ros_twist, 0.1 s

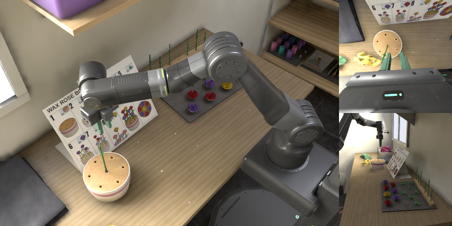R 521 466 1106, 0 0 -100, 0 -100 0, 24. Base. Camera -121 824 1988, 45 -47 -76, -72 -69 0

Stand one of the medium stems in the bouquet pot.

twist: {linear: {x: 0.123, y: -0.201, z: 0.008}, angular: {x: 0.00, y: 0.00, z: 0.00}}
gripper: {position: 0.024}
cmd_vel: {linear: {x: 0.000, y: 0.000}, angular: {z: 0.00}}
